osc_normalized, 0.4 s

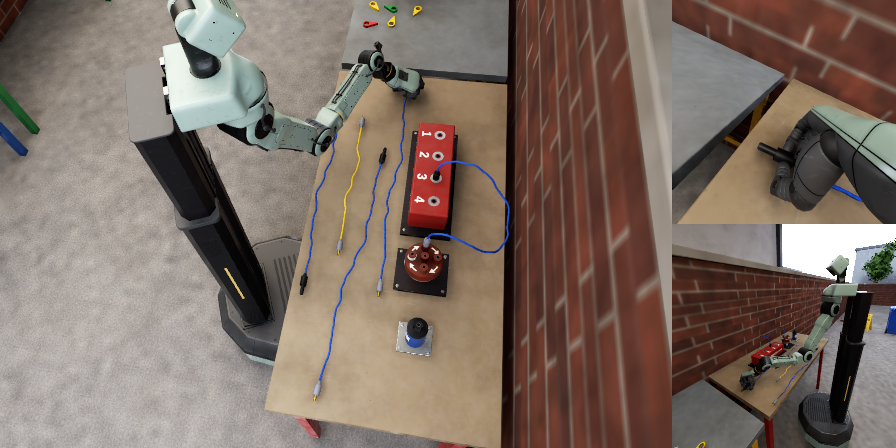R 662 397 858, 12 23 -97, 92 -39 2, 6, tips 22 37 128, 24 72 130, 8 52 89, -14 48 79. Base. Camera 142 -889 2345, 7 48 -88, 97 -25 -6

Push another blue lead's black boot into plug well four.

[-0.002, -0.005, 0.035, 0.000, 0.000, 0.000, 1.00, 0.013, 0.097, -0.065, 0.017, -0.090, -0.064, 0.000, 0.000, -0.023, 0.000, 0.000, -0.019, 0.000, 0.000, 0.000]
